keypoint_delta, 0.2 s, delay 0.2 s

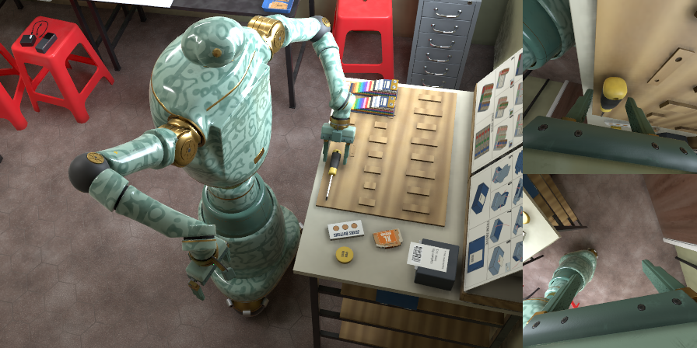R -254 1373 652, 0 100 0, -52 0 -86, 110. L 99 1668 1218, -14 83 -54, 97 0 -25, 58. Base. Camera 1701, -8 82 57, 100 9 0

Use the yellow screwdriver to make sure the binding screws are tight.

R500500500 L520443505503511516503510516 B500500500
